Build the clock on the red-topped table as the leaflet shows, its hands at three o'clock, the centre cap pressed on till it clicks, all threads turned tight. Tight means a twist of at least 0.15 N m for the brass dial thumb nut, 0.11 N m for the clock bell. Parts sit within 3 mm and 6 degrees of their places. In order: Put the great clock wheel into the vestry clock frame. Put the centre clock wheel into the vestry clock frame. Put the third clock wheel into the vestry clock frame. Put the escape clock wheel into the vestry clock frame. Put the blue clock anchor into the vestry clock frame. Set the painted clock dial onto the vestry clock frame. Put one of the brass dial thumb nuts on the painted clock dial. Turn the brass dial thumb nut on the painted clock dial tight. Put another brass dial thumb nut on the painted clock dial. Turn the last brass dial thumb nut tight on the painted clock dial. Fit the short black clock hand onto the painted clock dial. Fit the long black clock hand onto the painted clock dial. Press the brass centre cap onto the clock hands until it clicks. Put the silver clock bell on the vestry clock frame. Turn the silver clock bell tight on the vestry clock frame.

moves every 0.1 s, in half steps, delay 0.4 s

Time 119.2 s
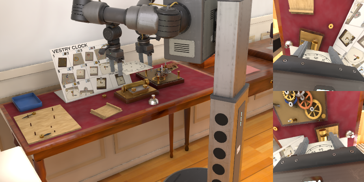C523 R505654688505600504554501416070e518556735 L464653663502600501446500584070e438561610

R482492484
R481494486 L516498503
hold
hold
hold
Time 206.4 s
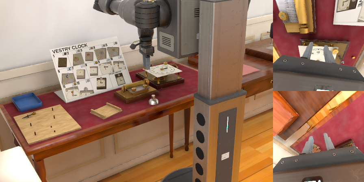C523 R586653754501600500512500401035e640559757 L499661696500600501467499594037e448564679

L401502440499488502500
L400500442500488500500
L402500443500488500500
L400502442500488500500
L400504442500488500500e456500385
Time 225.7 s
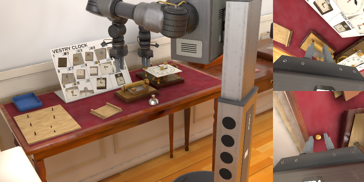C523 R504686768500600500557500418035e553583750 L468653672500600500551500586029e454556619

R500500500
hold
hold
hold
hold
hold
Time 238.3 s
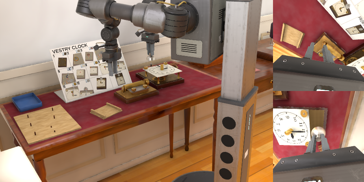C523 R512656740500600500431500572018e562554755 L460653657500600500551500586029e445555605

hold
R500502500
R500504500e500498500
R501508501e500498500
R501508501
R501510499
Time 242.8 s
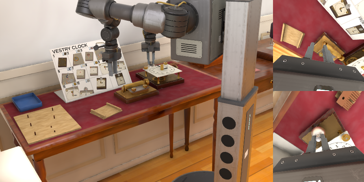C523 R512668740500600500599500486018e565575757 L460653657500600500551500586029e445555605

R501498501500606500500e504500502
R500498500500608500500e500494500 L500500500
R500498500500606500500
R500498500500606500500e503502500
R501498499500608500500
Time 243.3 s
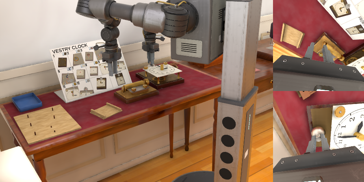C523 R512668740500600500545500411018e565575757 L460653657500600500551500586029e445555605

R501498499500592500510
R501498499500518500508
R501498499501438501500e501486501
R501498499500392500500
R500500500500384500500
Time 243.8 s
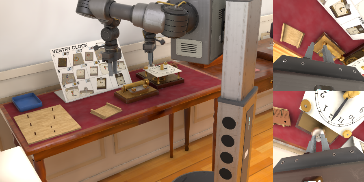C523 R512668740500600500454500411018e565577757 L460653657500600500551500586029e445555605

R500500500500382500500
R500500500501382499500e489478496
R500500500501384499500
R500498500500384500500
R501500499500384500500e495480497
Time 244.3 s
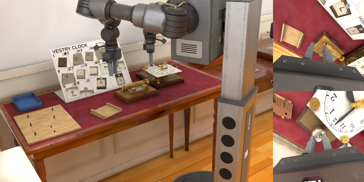C523 R512668740499600500515500401026e565574757 L460653657500600500551500586029e445555605

R500500500500384500500
R500500500501384499500
R500498500501384499500
R499498499500382500500e489476494
R500500500500384500500
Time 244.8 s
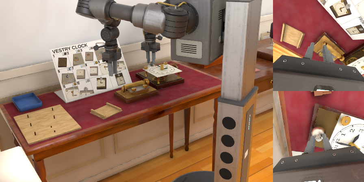C523 R512668740500600500593500463026e562568757 L460653657500600500551500586029e445555605

R500500500500384500500
R501500499500384500500e500494500
R500498500500384500500
R500500500500384500500e500498500
R500500500500384500500e500500500
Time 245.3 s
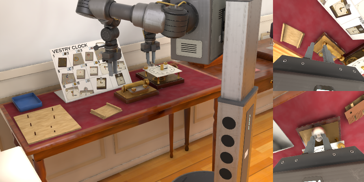C523 R512668740500600500585500553026e560564755 L460653657500600500551500586029e445555605

R500500500500384500500e500500500
R500498500500384500500e505506503
R500498500500382500500
R501500499500384500500e500500500
R500500500500382500500
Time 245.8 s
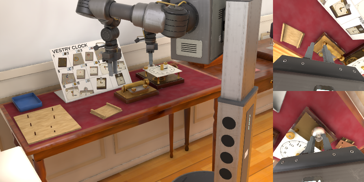C523 R512668740500600500488500599026e560563755 L460653657500600500551500586029e445555605

R500500500500382500500
R500500500500398500474
R500500500500476500500
R500500500500562500500
R500498500500608500500
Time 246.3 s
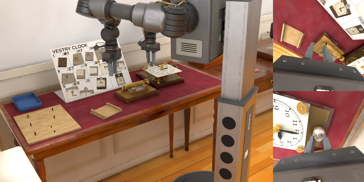C523 R512668740500600500413500549026e560562755 L460653657500600500551500586029e445555605

R500498500500618500500
R500498500500618500500
R500498500501616501500
R500498500501616501500
R500498500500618500500
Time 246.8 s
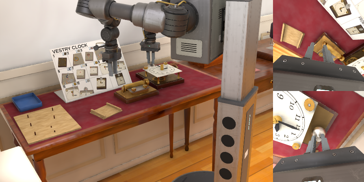C523 R512668740500600500418500557018e561564755 L460653657500600500551500586029e445555605

R500498500499616501500e507514505
R500498500499616501500
R500498500500616500500
R500498500500618500500
R500498500500616500500
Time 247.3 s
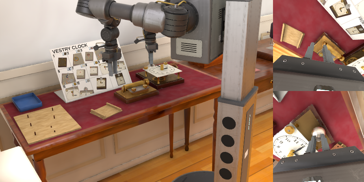C523 R512668740500600500507500600018e563570757 L460653657500600500551500586029e445555605

R500498500500618500500
R500498500500618500500e507508502
R500498500500616500500e497492500
R500498500500616500500
R500498500501618501500e500500500
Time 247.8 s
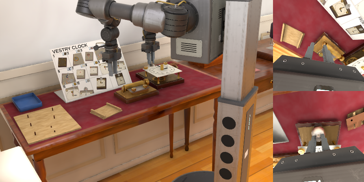C523 R512668740500600500590500545018e565575757 L460653657500600500551500586029e445555605

R500498500501618501500e500494500
R500498500500616500500
R500498500499616501500e504504502
R500498500499616501500e501492501
R500498500500616500500
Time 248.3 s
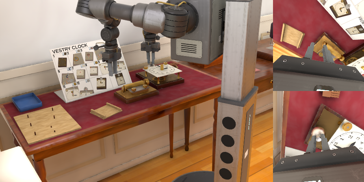C523 R512668740500600500588500453018e565575757 L460653657500600500551500586029e445555605

R500498500500616500500e500498500
R500498500500618500500e500498500
R500498500500608500500
R500498500500572500500
hold
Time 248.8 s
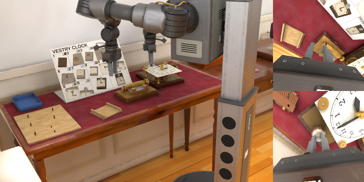C523 R512668740500600500495500400018e565575757 L460653657500600500551500586029e445555605

hold
hold
R500498500500454500510e500488500
R500498500500408500508
R500498500500386500500e493476498
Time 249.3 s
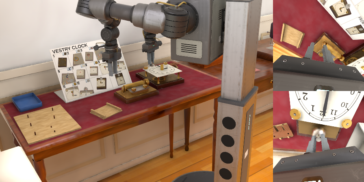C523 R512668740500600500437500422018e565576757 L460653657500600500551500586029e445555605

R500498500500384500500
R500500500500382500500
R501500499500384500500
R501500499500384500500e493480498
R500498500500384500500
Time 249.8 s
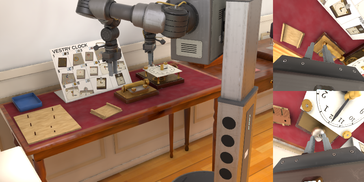C523 R512668740500600500494500400026e564572757 L460653657500600500551500586029e445555605

R500498500501382499500
R501500499500382500500e490476495
R500500500500382500500
R500500500501384501500
R500498500501384501500
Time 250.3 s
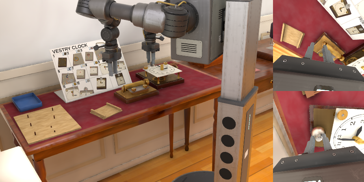C523 R512668740500600500577500436026e563568757 L460653657500600500551500586029e445555605

R500498500500384500500e499496499
R500498500501384499500
R500500500501384499500e500502500
R500500500500384500500
R501502499500384500500
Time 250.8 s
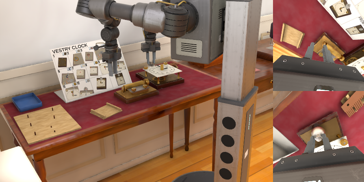C523 R512668740499600500590500544026e560563755 L460653657500600500551500586029e445555605

R500498500500384500500e500500500
R500498500500382500500
R500500500500382500500e501504501
R499500499500384500500
R500500500501384499500e501502501
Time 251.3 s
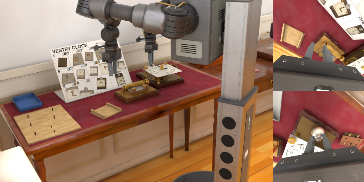C523 R512668740500600500508500600026e560562755 L460653657500600500551500586029e445555604

R500500500501384499500
R501500499500384500500
R499498499500398500474
R500500500500476500500
R500500500500560500500
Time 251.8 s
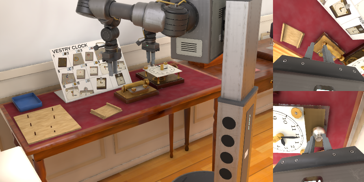C523 R512668740500600500418500557026e560563755 L460654657500600500551500586029e445555605

R501500501500606500500
R500500500499618501500
R500500500499618501500
R500500500500616500500
R500500500500616500500
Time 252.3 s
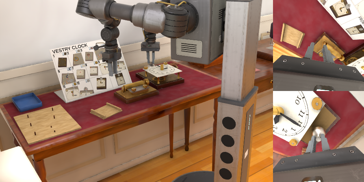C523 R512668740500600500404500528018e559562755 L460653657500600500551500586029e445555605

R500500500500618500500
R500500500500616500500
R500500500500618500500e507514502
R501500499501616501500
R501500499501616501500
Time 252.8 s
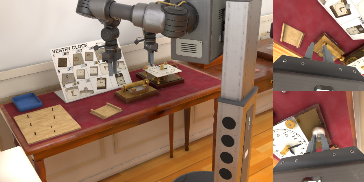C523 R512668740500600500476500597018e562568756 L460653657500600500551500586029e445555605

R501500499499616501500
R501500499499616501500
R501500499499616501500e501504501
R501500499499616501500e494492500
R500500500499618501500
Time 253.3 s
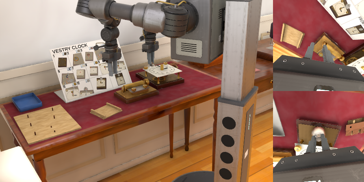C523 R512668740500600501579500562018e565574757 L460653657500600500551500586029e445555605

R500500500499618501500e497500500
R500498500499618501500
R500498500500618500500e500504500
R500498500500616500500e500494500
R500498500500616500500e500492500
